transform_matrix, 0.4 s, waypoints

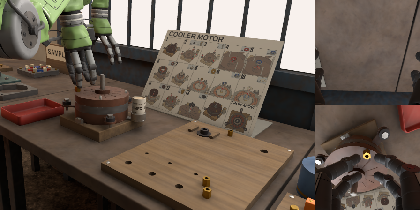R 324 69 115, 17 -1 -98, 6 100 0, 22, tips 18 -19 146, 18 19 147, -18 19 147, -18 -19 147. L 483 328 125, 0 0 -100, -31 95 0, 126, tips 19 86 139, 18 -86 139, -18 -86 139, -18 87 139. Base. Camera 40 -710 307, 54 78 -30, 83 -55 6
right matrix: -0.983 0.061 0.174 0.324 0.061 0.998 -0.006 0.069 -0.174 0.005 -0.985 0.115; gripper: 0.022; thumb: 0.018 -0.019 0.146; index: 0.018 0.019 0.147; middle: -0.018 0.019 0.147; ring: -0.018 -0.019 0.147
left matrix: -0.950 -0.313 -0.001 0.483 -0.313 0.950 0.001 0.328 0.001 0.001 -1.000 0.125; gripper: 0.126; thumb: 0.019 0.086 0.139; index: 0.018 -0.086 0.139; middle: -0.018 -0.086 0.139; ring: -0.018 0.087 0.139
base: 0.000 0.000 0.000

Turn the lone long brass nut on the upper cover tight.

right matrix: -0.658 -0.743 0.121 0.318 -0.732 0.669 0.129 0.082 -0.177 -0.004 -0.984 0.115; ring: -0.018 -0.018 0.147
left matrix: -0.950 -0.313 -0.001 0.483 -0.313 0.950 0.001 0.328 0.001 0.002 -1.000 0.125; thumb: 0.019 0.087 0.139; index: 0.018 -0.087 0.139; middle: -0.018 -0.085 0.140
